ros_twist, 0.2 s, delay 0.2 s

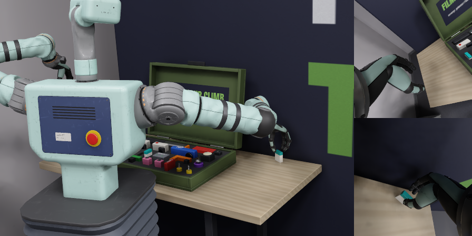R 574 -465 51, 0 0 -100, 68 -73 0, 24, tips 13 21 105, 17 57 105, 3 58 105. L 415 312 311, 0 0 -100, -100 0 0, 44, tips 13 -11 105, 18 -68 106, 3 -68 106. Base. Camera -1389 -787 780, 90 33 -29, 32 -94 -6

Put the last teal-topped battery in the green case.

right_twist: {linear: {x: -0.001, y: -0.001, z: -0.003}, angular: {x: 0.00, y: 0.00, z: 0.00}}
right_gripper: {position: 0.008}
right_thumb: {thumb_x: 0.000, thumb_y: 0.016, thumb_z: 0.000}
right_index: {index_x: 0.000, index_y: -0.016, index_z: 0.000}
right_middle: {middle_x: 0.000, middle_y: -0.019, middle_z: 0.000}
left_twist: {linear: {x: 0.000, y: 0.000, z: 0.000}, angular: {x: 0.00, y: 0.00, z: 0.00}}
left_gripper: {position: 0.044}
left_thumb: {thumb_x: 0.000, thumb_y: 0.000, thumb_z: 0.000}
left_index: {index_x: 0.000, index_y: 0.000, index_z: 0.000}
left_middle: {middle_x: 0.000, middle_y: 0.000, middle_z: 0.000}
cmd_vel: {linear: {x: 0.000, y: 0.000}, angular: {z: 0.00}}
